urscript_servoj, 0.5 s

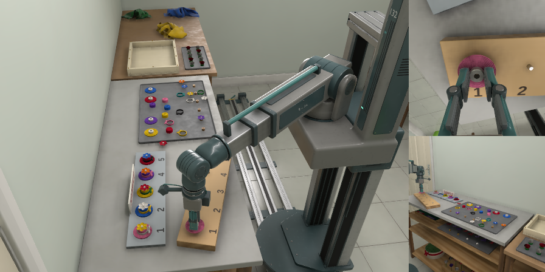R joints -32 83 51 74 0 -83 50, 541 311 63, 0 0 -100, -30 -96 0, 22. Torso joints 656. Base. Camera 602 1054 944, -10 -80 -59, -99 13 0
servoj([-0.5639, 1.4423, 0.051, 0.074, 0.0002, -1.4425, 0.8645])
rq_move(197)
set_torso([0.656])
set_base([0.000, 0.000, 0.0000])

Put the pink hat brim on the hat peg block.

servoj([-0.5637, 1.4161, 0.052, 0.075, 0.0008, -1.4159, 0.8641])
rq_move(255)
